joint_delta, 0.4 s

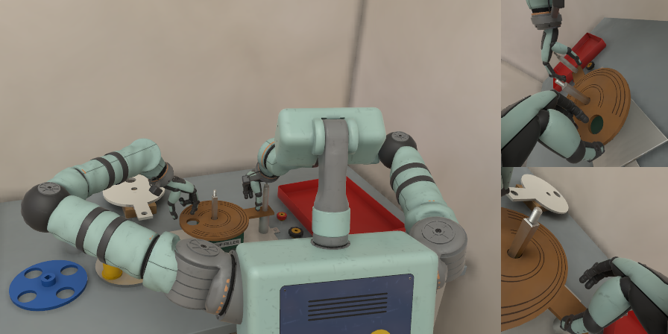R joints 115 39 -81 101 93 -91 110, 549 37 113, 0 0 -100, 99 17 0, 52, tips 13 7 104, 20 71 105, 6 71 105. L joints 96 88 -75 109 139 -63 -18, 512 224 111, 0 0 -100, -34 94 0, 21, tips 13 -16 104, 13 -63 105, 5 -36 62. Torso joints 142. Base. Camera -592 305 812, 87 -19 -45, -19 -98 5

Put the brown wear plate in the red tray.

R480496491505471510507501t500500500i500499500m500500500 L479495497506478526490499t500500500i500499500m500500500 B500500500
